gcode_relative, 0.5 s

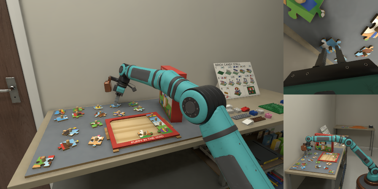R 861 599 35, -3 36 -93, -100 -8 0, 28. Camera -70 429 400, 95 0 -31, 0 -100 1

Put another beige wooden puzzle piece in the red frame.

G91 G1 X0.6 Y-0.3 Z11.7 A0.0 B-0.5 C0.0 S0.3
